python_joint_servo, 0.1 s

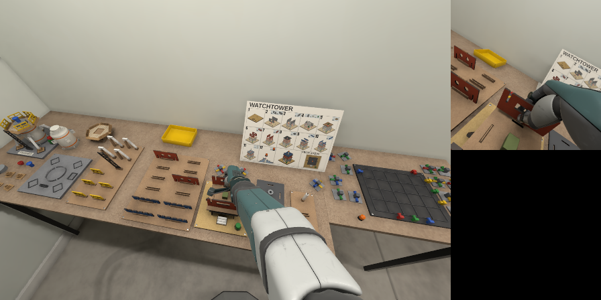R joints -99 31 108 -4 22, -59 602 107, -25 13 -96, 15 98 9, 0, tips 14 43 124, 24 55 125, 6 55 125. Torso joints 643. Base. Head 91 50. Camera -61 250 732, -1 64 -77, 100 1 0
arm.servo_j([-1.723, 0.547, 1.888, -0.071, 0.387])
arm.gripper.move(0.000)
arm.move_thumb(0.014, 0.043, 0.124)
arm.move_index(0.024, 0.055, 0.125)
arm.move_middle(0.006, 0.055, 0.125)
torso.move(0.643)
base.move(0.000, 0.000, 0.000)
head.move(1.581, 0.874)

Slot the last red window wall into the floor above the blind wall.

arm.servo_j([-1.723, 0.553, 1.890, -0.080, 0.386])
arm.move_thumb(0.021, 0.086, 0.096)
arm.move_index(0.018, 0.031, 0.112)
arm.move_middle(0.004, 0.031, 0.110)
head.move(1.579, 0.874)
